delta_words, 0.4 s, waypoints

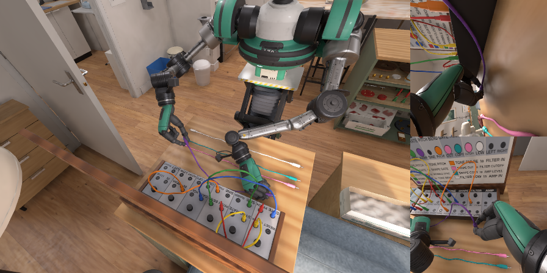R -114 487 433, 59 76 -26, -61 23 -76, 0, tips 13 37 125, 16 57 125, 7 44 66, -10 42 59, -21 40 54. L 160 624 291, 73 64 -24, 25 8 96, 0, tips 13 -38 122, 16 -58 124, 7 -44 67, -10 -40 59, -21 -40 53. Base. Camera 635, -6 73 68, 100 8 0

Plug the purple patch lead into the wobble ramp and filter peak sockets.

R up 11t501507498i501493498m500500500r500500500l500500500 L right 1 up 9 tipaway 0t501497499i500504499m500499496r499498497l500499498 B500500500
